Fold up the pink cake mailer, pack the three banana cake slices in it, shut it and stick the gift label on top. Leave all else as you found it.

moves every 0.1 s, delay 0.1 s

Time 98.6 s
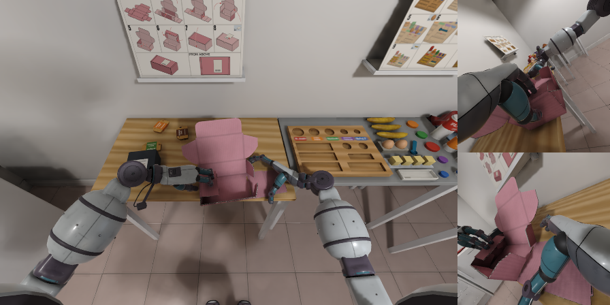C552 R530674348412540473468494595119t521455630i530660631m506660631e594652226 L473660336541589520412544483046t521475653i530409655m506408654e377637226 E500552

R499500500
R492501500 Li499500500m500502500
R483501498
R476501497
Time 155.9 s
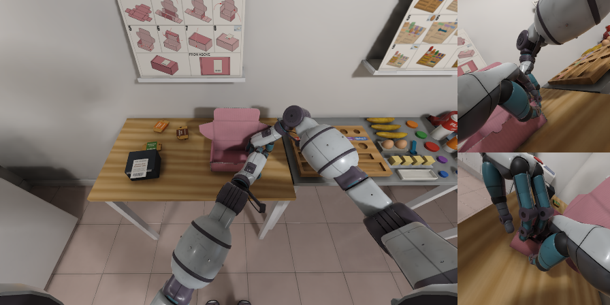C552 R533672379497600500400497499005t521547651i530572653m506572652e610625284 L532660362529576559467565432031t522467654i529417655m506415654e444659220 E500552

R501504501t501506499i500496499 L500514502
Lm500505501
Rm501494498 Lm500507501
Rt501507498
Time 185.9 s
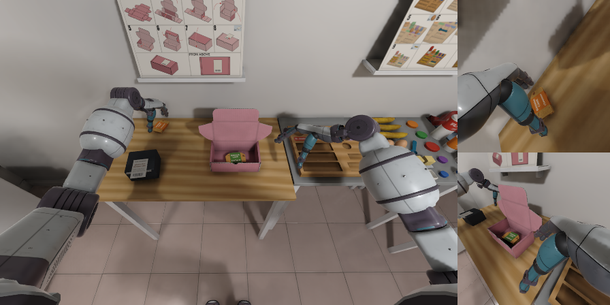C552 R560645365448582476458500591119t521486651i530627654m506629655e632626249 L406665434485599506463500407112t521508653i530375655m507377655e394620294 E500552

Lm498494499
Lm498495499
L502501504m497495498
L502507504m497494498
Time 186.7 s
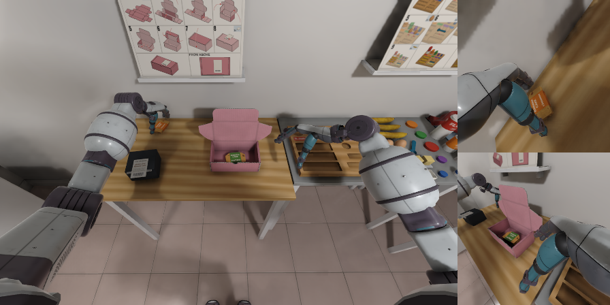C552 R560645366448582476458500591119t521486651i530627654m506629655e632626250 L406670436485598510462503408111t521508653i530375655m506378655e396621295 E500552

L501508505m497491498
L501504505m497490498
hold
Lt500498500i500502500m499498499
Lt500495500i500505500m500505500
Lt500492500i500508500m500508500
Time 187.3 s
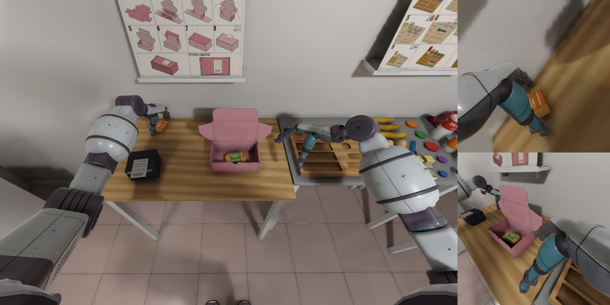C552 R560645366448582476458499591119t521486651i530627654m506629655e632626250 L406672436485598510462504408110t521508653i530376655m506378654e396621295 E500552

Lt500490500i500509500m500510500
Lt500490500i500510500m499510500
Li500510500m499510500
Lt500502500i500511500m499499500
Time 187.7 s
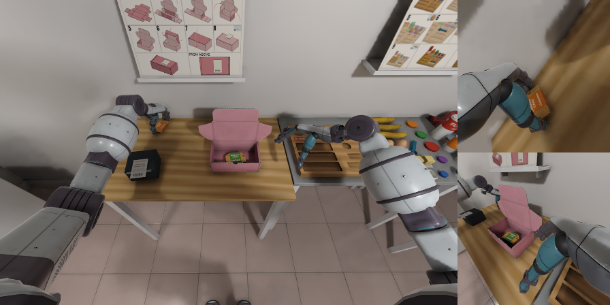C552 R560645366448582476458500591119t521486651i530627654m506629655e632626249 L406672436485598509462503408090t522498653i530387655m507390655e397621295 E500552

Lt500494500i501500500m500500499
Lt500485501i500501500m500501499
Lt500480501i500504501m500503500
Lt500483501i500507501
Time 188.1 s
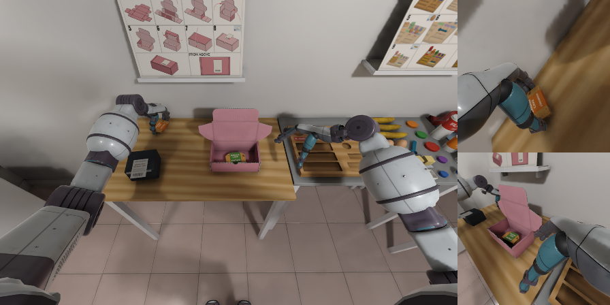C552 R560645366448582476458500591119t521486651i530627654m506629655e632626250 L406673436484598508462502407089t522499653i530389655m507390654e397621296 E500552

Lt500483500i500509500m499507499
Lm499507499
hold
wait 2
L501483492
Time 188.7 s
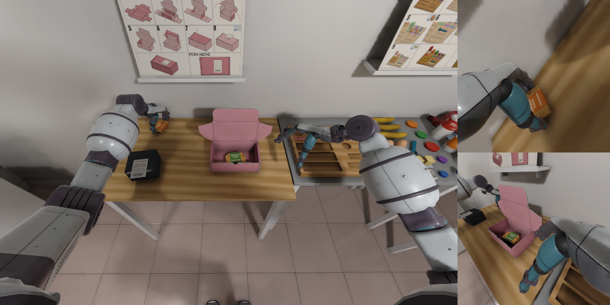C552 R560645366448582476458500591119t521486651i530627654m506629655e632626250 L406673436484598508462502407087t522498653i530390655m506390655e397621296 E500552

L501466481
L501460467
L502467457499501500500i499511500m501502500
L502467455499506500500
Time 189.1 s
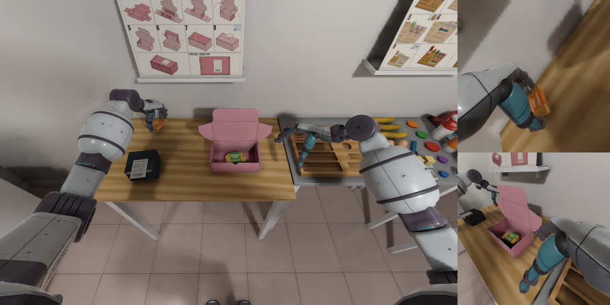C552 R560645365448582476458500591119t521486651i530627654m506629655e632626249 L406662429484598508463502407084t521496653i530388654m506394654e391622289 E500552

L503461460499511500500
L508461461499514500500e476495479
L516469459498515500500t502486501
L526480457499516499500
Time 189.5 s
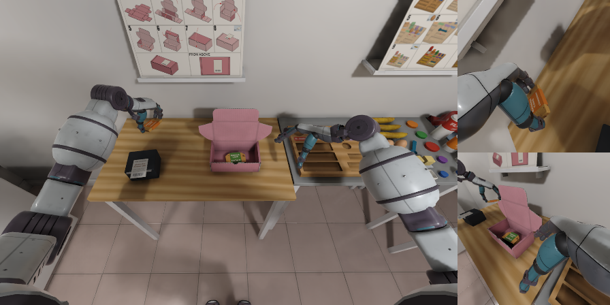C552 R560645366448582476458500591119t521486651i530627654m506629655e632626249 L407648412484598511452502412084t521495653i530388654m506394654e380622277 E500552

L534489457499516500500
L539498457499516500500
L540500458499515500500
L541502458499515499500
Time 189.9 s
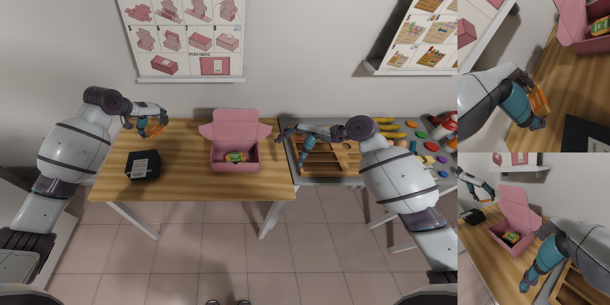C552 R560645366448582476458500591119t521486651i530627654m506629655e632626249 L419642395486598514434501425083t522494654i530388654m506394654e374623268 E500552

L541502458499516499500
L541501458500516499500
L541501459500516500500
L545502464499516500500e505508494
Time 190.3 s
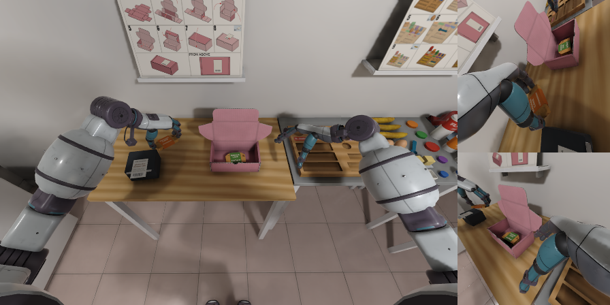C552 R560645366448582476458500591119t521486651i530627654m506629655e632626249 L435642378489598518420502440082t522494654i530389654m506394654e372625260 E500552

L549502472499516500500
L554502483499516500500
L556500493500516500500
L557500500500516499500
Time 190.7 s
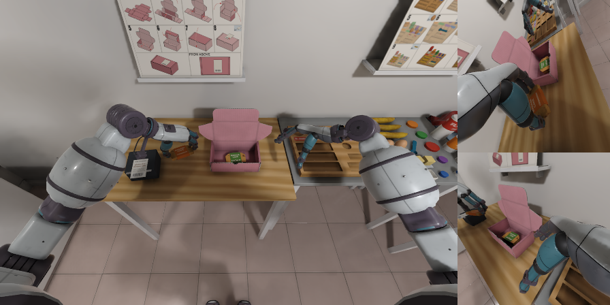C552 R560645365448582476458500591119t521486651i530627654m506629655e632626249 L454643366492598520409501459082t522494654i530389654m506395654e375628260 E500552

L557500502500515499500t502488500i498511501e532508531
L556499504500515500500e535507532
L556500504500515500500
L556501506501511500500
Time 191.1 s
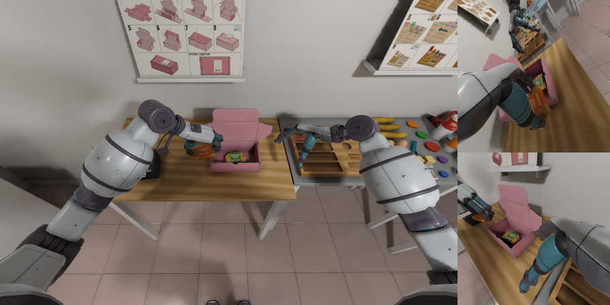C552 R560645365448582476458500591119t521486651i530627654m506629655e632626249 L477643367496598522402501479081t523493654i529389655m506395654e388631273 E500552

L555504507500507499500
L553510511
L547514514
L530512511501500500500
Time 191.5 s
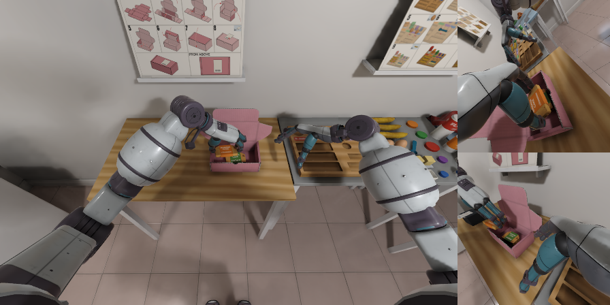C552 R560645365448582476458500591119t521486651i530627654m506629655e632626249 L499645370499598522400501491081t523493654i529389655m506395654e403632284 E500552

L512504505t499488500i500511500
hold
hold
hold
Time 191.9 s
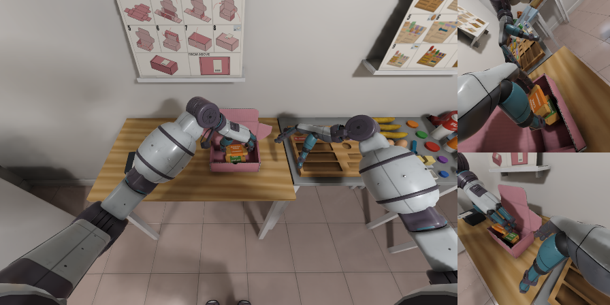C552 R560645365448582476458500591119t521486651i530627654m506629655e632626249 L507648373498597522400500491081t522493654i529389655m506395654e409633287 E500552

hold
L500510504
L499520507
L499526509
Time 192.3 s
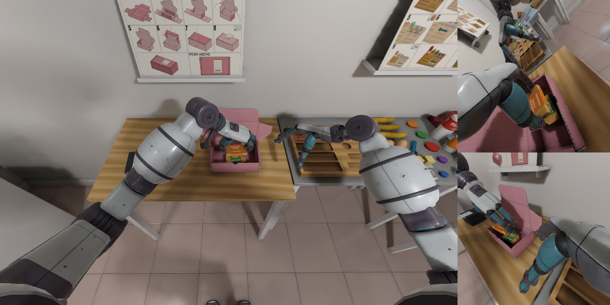C552 R560645366448582476458500591119t521486651i530627654m506629655e632626249 L507649374499597523400501491081t521493654i529389655m506395654e409633287 E500552

L499524509e506506495
L500522506
L500520503
L500518501
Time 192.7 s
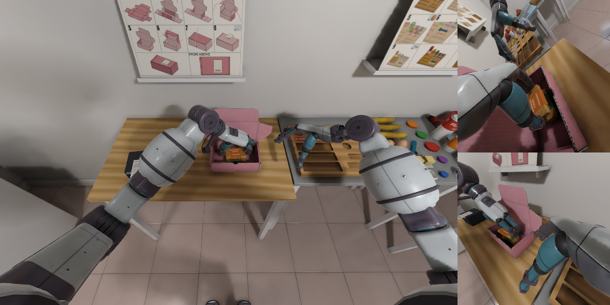C552 R560645365448582476458500591119t521486651i530627654m506629655e632626249 L507659377499597522400501491081t521493654i529389655m506395654e411635285 E500552

L500516501
L500511500
hold
Lt502488500m500501501
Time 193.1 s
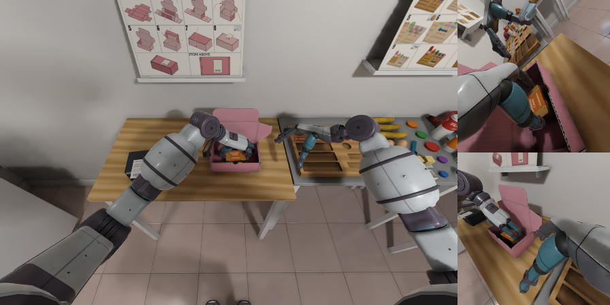C552 R560645366448582476458500591119t521486651i530627654m506629655e632626250 L507664378499597523400501491082t521494654i529389655m506394653e411636284 E500552

hold
Lt502490500i500508500
Lt500496500i500503500
Lt499499500i500499500m500499500
Lt499500500
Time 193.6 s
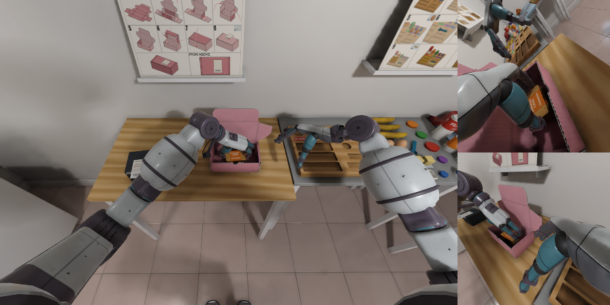C552 R560645365448582476458500591119t521486651i530627654m506629655e632626249 L507665378500597523400502491084t522496653i529388655m506394654e411637283 E500552

Li500499500m500498500
Lt500500501
Lt500501500i500497500m500496500
Lt500506500i500493500m500489501
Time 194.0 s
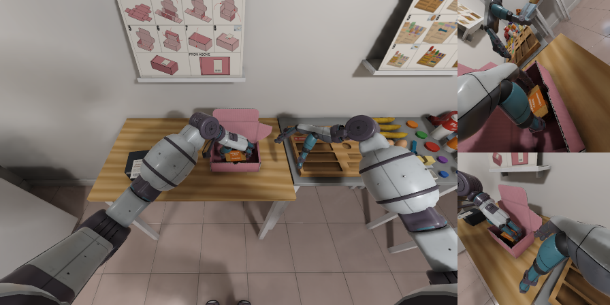C552 R560645365448582476458500591119t521486651i530627654m506629655e632626249 L507665378500597523400502491088t521498653i529387654m506393653e411637283 E500552

Lt500510499i500491500m500482501
Lt500510500i500491500m500482501
Lt501505500i501496500m500492500
Lm500501500
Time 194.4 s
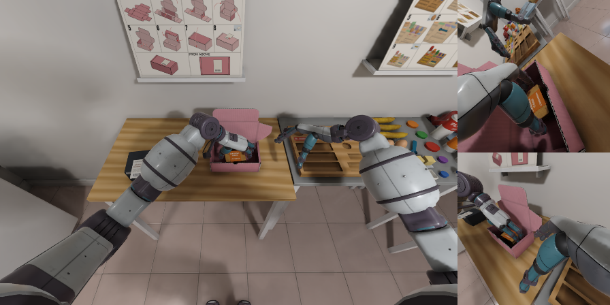C552 R560645365448582476458500591119t521486651i530627654m506629655e632626249 L507665377499597523400501491112t521508653i529376655m506375654e411637283 E500552

Lt500499500m500503500
hold
hold
R505498507500506503500t500506502i500499500m500499500 Lt500502500i500499500m500499500
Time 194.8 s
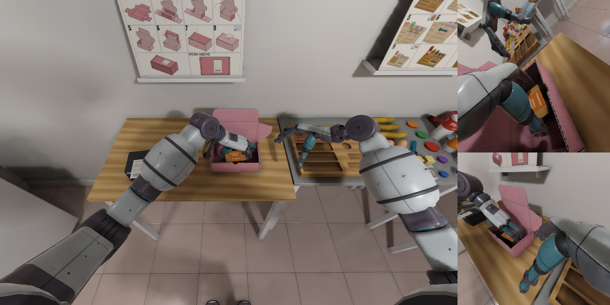C552 R560645365448582476458500591119t521486651i530627654m506629655e632626249 L507665377499597523400501491112t521508653i530376655m506375654e411637283 E500552

R510497513499512505500t500509502i500496500m500496500 Lt500505499i500495499m500495500
R512497515499517507500t500511502i500493500m500492500 Lt500505499m500494500
R509497513500518508500t500511501i500494499m500490500 L500501500499500500500m500496500
R507497511501518508500t500508500m500489500 L500505499496500499500
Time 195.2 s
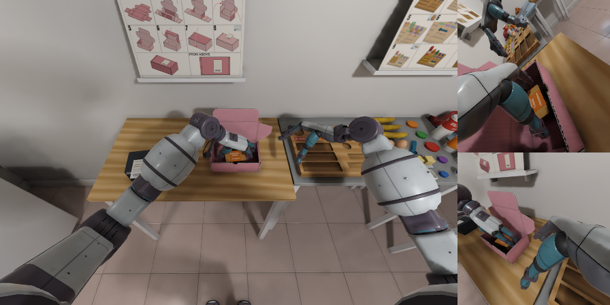C552 R563644370440578483471499596108t521494653i530620656m506625655e631627247 L507665377499597523400501491119t521512652i530371654m506371654e411637283 E500552

R506496512501519508500i500495499m500489500 L500509499492500498500
R506496513500519508500t500502498i500493499m500490499 L500512498489499498500
R504497514500519509500t500505500i500490500m500490500 L499513499489499498500
R502496516500518508500t500508500i500495500m500495500 L499514499
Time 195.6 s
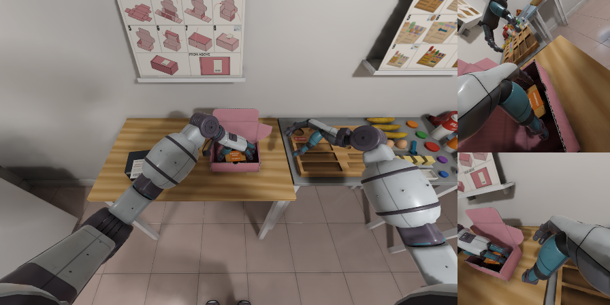C552 R565642376429571500497496600088t521503653i530612655m506611655e627632241 L507668377501599513401502490119t521514652i530371654m506370654e413636285 E500552

R498496516500518508500t500504500i500495500m500495500 L499513500
R493494516500519508500t500503500i500496500e467523496 L500512499499500500500
R487496515500519508500t500503500i500497500e458527497 L500511500
R480496514500519508500 L500510499500500500500t501500500
